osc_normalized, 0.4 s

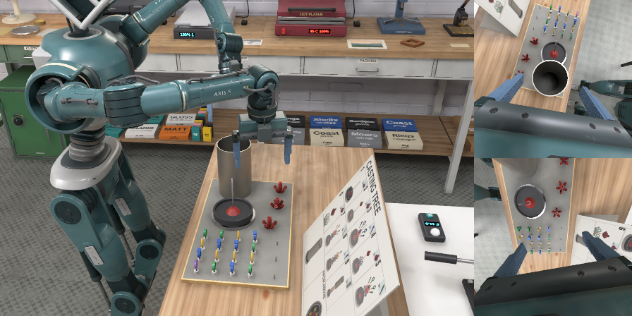R 549 -248 245, 1 0 -100, 97 24 1, 110. L 443 -29 249, 7 -51 -86, -100 -5 -5, 110. Base. Camera 631 -1253 866, -12 85 -52, 99 13 -2

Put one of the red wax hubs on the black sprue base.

[0.000, 0.000, 0.000, 0.000, 0.000, 0.000, -1.00, 0.051, -0.132, -0.103, -0.086, 0.066, 0.276, -1.00, 0.000, 0.000, 0.000]
